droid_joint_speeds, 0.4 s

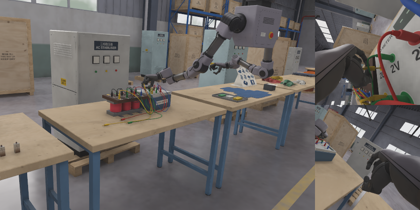R joints -3 13 112 63 -51 -45, 510 -172 283, 42 43 -80, 61 51 60, 10, tips 15 29 108, 22 64 110, 5 43 75, -11 40 66, -27 38 59. L joints 22 12 45 -61 -52 53, 548 530 164, -17 64 -75, -84 -49 -23, 1, tips 14 -34 108, 22 -55 109, 5 -45 63, -12 -44 55, -28 -40 51. Torso joints 710. Base. Camera -1100 1572 552, 79 -56 -26, -57 -82 7

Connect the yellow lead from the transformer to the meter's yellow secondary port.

[0.00, 0.00, 0.00, 0.00, 0.00, 0.00, 0.90, 0.000, 0.000, 0.000, 0.000, 0.000, 0.000, 0.000, 0.000, 0.000, 0.000, 0.000, 0.000, 0.000, 0.000, 0.000, 0.03, 0.02, -0.09, -0.03, 0.04, 0.06, 1.00, 0.000, 0.000, 0.000, 0.000, 0.000, 0.000, 0.000, 0.000, 0.000, 0.000, 0.000, 0.000, 0.000, 0.000, 0.000, 0.000, 0.000, 0.000, 0.000]
